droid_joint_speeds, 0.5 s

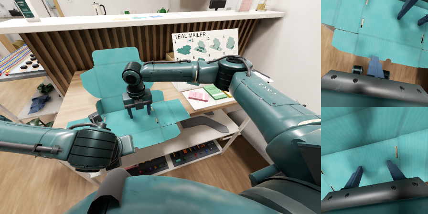R joints 87 21 -93 89 84 -85 69, 489 -51 835, 6 0 -100, -1 -100 0, 70. L joints 86 23 -95 137 59 -98 113, 324 48 857, 43 -2 -90, -1 -100 1, 0. Torso joints 305. Base. Head -18 44. Camera 106 -25 1236, 68 -22 -69, -31 -95 0

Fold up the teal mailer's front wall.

[0.00, 0.00, 0.00, 0.00, 0.00, 0.00, 0.00, 0.36, -0.09, -0.23, -0.42, -0.15, -0.58, -0.01, 0.22, 1.00, 0.001, 0.000, 0.000, 0.000, 0.00, 0.00]
